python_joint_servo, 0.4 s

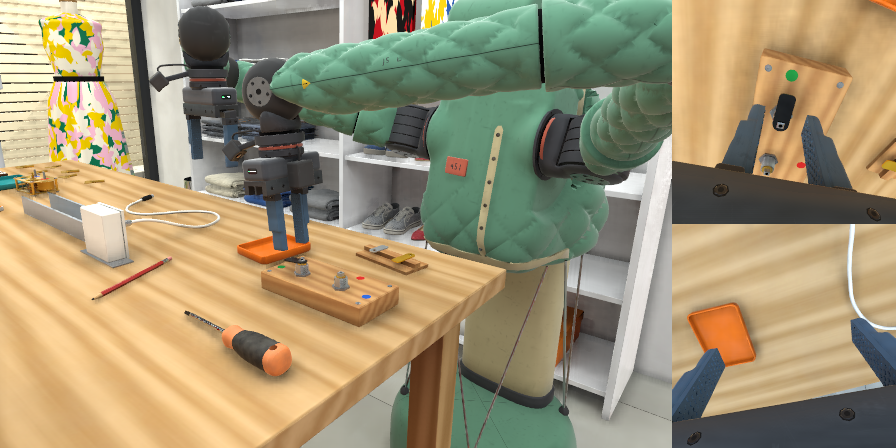R joints 113 46 -95 107 108 -97 61, 724 -196 166, 0 0 -100, 0 -100 0, 110. L joints 115 30 -108 101 108 -88 -17, 755 64 79, -1 12 -99, -99 -11 0, 33. Torso joints 451. Camera 1182 604 308, -66 -69 -29, -72 69 0
right.servo_j([1.965, 0.810, -1.651, 1.864, 1.883, -1.687, 1.061])
right.gripper.move(0.110)
left.servo_j([2.006, 0.522, -1.884, 1.766, 1.882, -1.529, -0.302])
left.gripper.move(0.033)
torso.move(0.451)

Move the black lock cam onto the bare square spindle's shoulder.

left.servo_j([1.986, 0.520, -1.903, 1.779, 1.860, -1.500, -0.299])
